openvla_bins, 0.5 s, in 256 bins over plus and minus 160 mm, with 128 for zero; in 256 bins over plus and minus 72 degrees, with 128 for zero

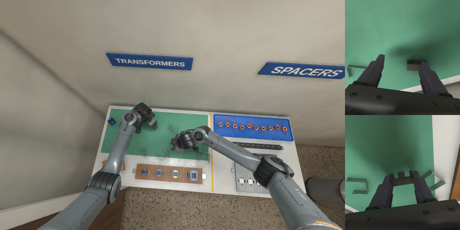R 10 182 885, -30 30 90, -20 91 -37, 41. L -135 59 916, 5 37 93, -80 -55 26, 70. Base. Head 0 69. Camera 1733, 0 -36 -93

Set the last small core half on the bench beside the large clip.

119 147 124 129 119 112 96 114 107 143 128 118 116 190 128 128 128 128 128
